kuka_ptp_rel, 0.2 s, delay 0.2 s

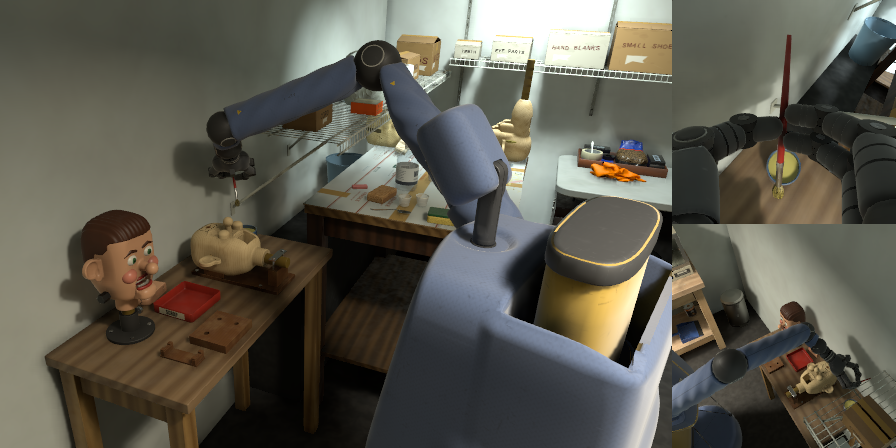R joints 132 12 -146 85 -68 -6 -80, 1027 -312 238, 57 -57 -60, -65 -76 10, 0, tips 0 -13 159, 15 10 160, -15 10 160. Torso joints 460. Base. Camera -248 813 813, 55 -73 -41, -79 -61 3

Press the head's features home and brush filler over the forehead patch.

PTP_REL {A1 -3.51, A2 3.66, A3 3.69, A4 0.38, A5 0.19, A6 -6.32, A7 -4.07}
GRIP(0.0)
